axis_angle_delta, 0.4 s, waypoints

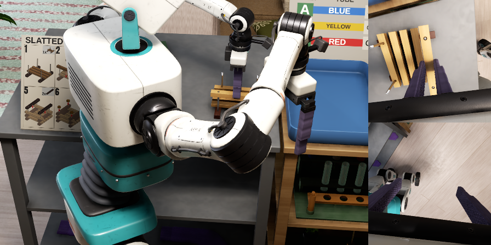R 294 -329 1187, 0 0 -100, 0 -100 0, 128. L 496 186 918, 0 0 -100, -58 -81 0, 19. Base. Camera -392 -1202 2033, 36 71 -60, 89 -45 0

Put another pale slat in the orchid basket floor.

right position: 0.0 0.0 0.0
left position: 0.0 0.0 -0.6; gripper: 0.0
base: 0.0 0.0 0.0
